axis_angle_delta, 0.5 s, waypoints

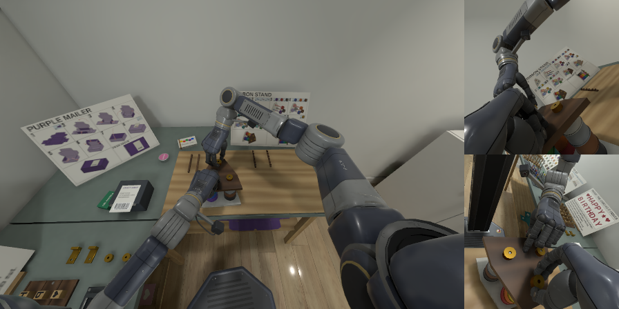R 508 -18 179, 0 0 -100, -70 72 0, 17, tips 15 29 124, 23 61 125, 6 61 126, -10 43 56, -22 42 50. L 429 -6 154, 51 -29 -81, -70 40 -59, 0, tips 21 -44 80, 17 -51 125, 6 -44 75, -10 -40 66, -23 -38 59. Base. Camera 109 -11 643, 67 -10 -73, -15 -99 0

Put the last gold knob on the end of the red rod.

right position: 0.2 0.0 -1.2; rotation: -0.32 0.91 -0.26 0.1; gripper: 0.3; thumb: 0.1 1.1 -0.3; index: -0.1 -0.5 -0.1; middle: 0.0 -0.6 -0.2; ring: 0.0 0.0 0.0; little: 0.1 -0.1 0.1
left position: 0.2 -0.1 -1.3; rotation: 0.65 0.75 0.13 1.4; thumb: 0.0 0.0 0.0; index: 0.1 0.7 -0.3; middle: 0.0 0.0 0.0; ring: 0.0 0.0 0.0; little: 0.0 0.0 0.0
base: 0.0 0.0 0.0
